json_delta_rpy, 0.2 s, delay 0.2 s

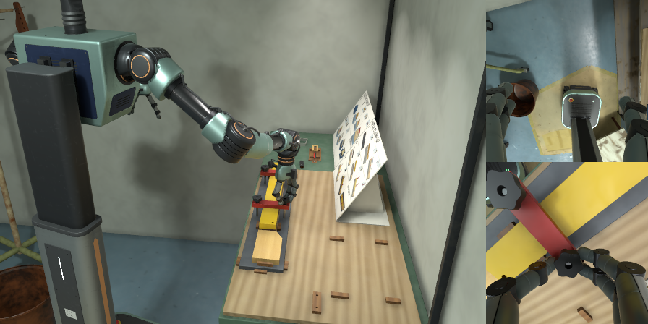R 370 -558 111, 1 0 -100, 93 -36 0, 24, tips 0 -21 145, 12 21 146, -12 21 146. L 593 182 268, 0 0 -100, 0 -100 0, 126, tips 0 75 145, 12 -74 147, -12 -74 147. Base. Camera -1015 -997 936, 83 36 -42, 40 -92 0

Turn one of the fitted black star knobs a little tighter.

{"right": {"position": {"x": 0.2, "y": 0.6, "z": -0.1}, "rotation": {"roll": 0.0, "pitch": 0.0, "yaw": -20.7}, "grip": 0.07}}
